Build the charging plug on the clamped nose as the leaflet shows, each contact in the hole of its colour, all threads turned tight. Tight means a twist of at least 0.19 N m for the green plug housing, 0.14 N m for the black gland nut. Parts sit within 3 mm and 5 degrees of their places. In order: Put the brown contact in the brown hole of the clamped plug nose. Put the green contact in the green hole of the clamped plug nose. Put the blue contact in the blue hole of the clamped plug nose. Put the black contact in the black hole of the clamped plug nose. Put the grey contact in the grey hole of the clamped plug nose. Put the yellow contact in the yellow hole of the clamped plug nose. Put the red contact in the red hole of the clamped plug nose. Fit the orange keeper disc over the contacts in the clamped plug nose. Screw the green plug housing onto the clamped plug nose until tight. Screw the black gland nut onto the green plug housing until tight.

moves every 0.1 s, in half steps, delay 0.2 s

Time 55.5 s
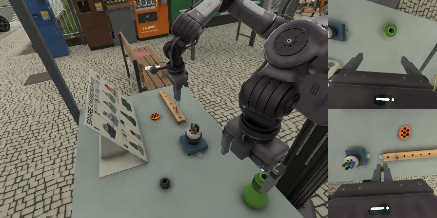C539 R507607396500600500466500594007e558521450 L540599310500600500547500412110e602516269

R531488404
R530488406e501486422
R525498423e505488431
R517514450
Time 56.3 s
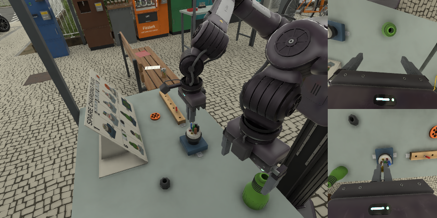C539 R515607366500600500466500594007e556520429 L540599310500600500547500412110e602516269

hold
hold
hold
R500500506
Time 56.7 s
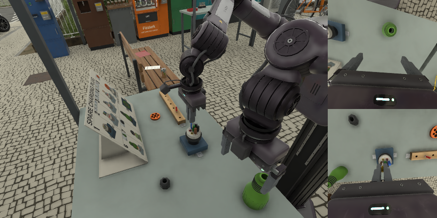C539 R516607367500600500466500594007e556520429 L540599310500600500547500412110e602516269

hold
hold
hold
hold
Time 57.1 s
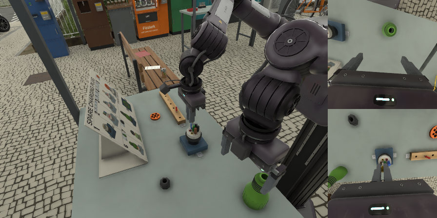C539 R515607367500600500466500594007e556520430 L540599310500600500547500412110e602516269

R501516502
R501532502
R501536502
R501530502
R503526503
